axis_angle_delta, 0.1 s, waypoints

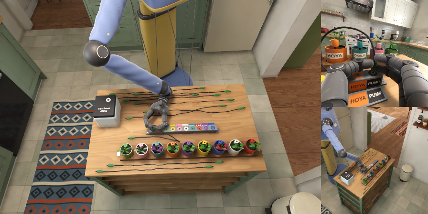R 715 -553 952, 64 -76 -2, -76 -64 7, 2, tips 0 -14 158, 15 8 160, -15 13 161. Base. Camera 1196 -734 2071, -45 23 -87, 52 85 -4

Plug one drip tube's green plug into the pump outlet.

position: -0.1 0.1 -0.9; rotation: 0.77 -0.36 -0.53 0.9; gripper: 0.0; thumb: 0.0 2.3 -1.6; index: 0.0 -1.9 -1.2; middle: 0.0 -2.2 -1.3
base: 0.0 0.0 0.0
